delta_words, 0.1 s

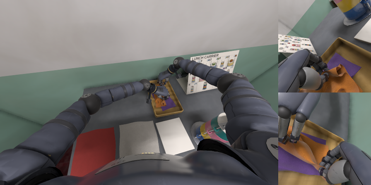R 201 598 509, 19 98 -1, -98 20 3, 0, tips 16 41 123, 20 55 125, 4 55 125, -12 49 122, -28 51 109. L 181 595 368, 25 96 11, -97 24 4, 0, tips 15 -46 122, 21 -58 125, 4 -57 124, -12 -55 122, -28 -57 109. Base. Head -9 54. Camera 657, 0 81 58, 100 0 0

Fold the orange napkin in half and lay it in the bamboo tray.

R right 5 down 6 away 1 tipaway 0t500511496i500492497m500496498r500500500l500500500 L right 7 down 7 away 1 ccw 1t502492496i500507497m500501500r500500500l500500500 E500499
